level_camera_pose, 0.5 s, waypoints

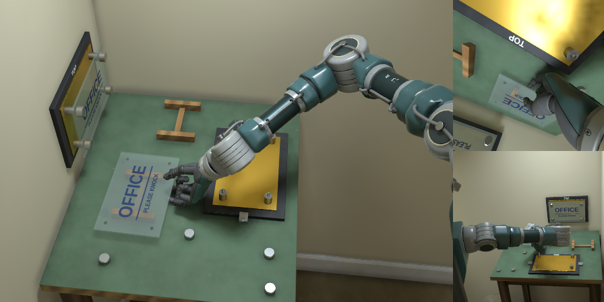R -126 1012 858, -93 26 28, 25 97 -7, 3, tips 17 49 121, 21 93 126, 5 40 64, -12 94 121, -20 37 55. Base. Camera 1919, 1 73 68, 100 -1 0
R468753465407526528525597493003t500500500i500500500m500500500r500500500l500500500 B500500500

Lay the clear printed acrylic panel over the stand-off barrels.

R464753465405516528515599496002t499500500r499501501
